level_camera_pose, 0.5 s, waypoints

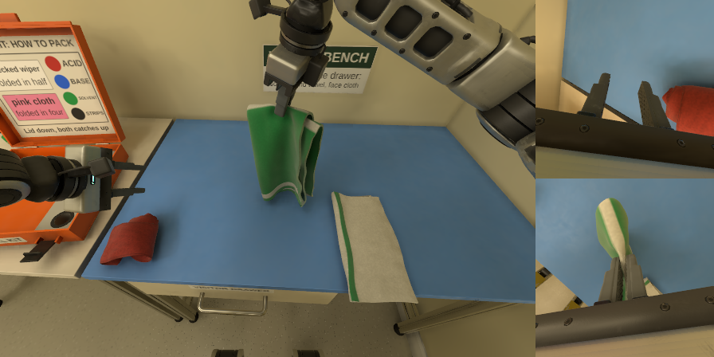R 29 212 376, -15 96 24, 50 -13 86, 7. L -284 346 310, 29 71 64, -3 67 -74, 38. Base. Head 0 48. Camera 1295, 0 74 67, 100 0 0
R507553344485596524550487586007 L429586327529571564497567426038 B500500500 E500500

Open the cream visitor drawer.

R518552337481596522515481597004
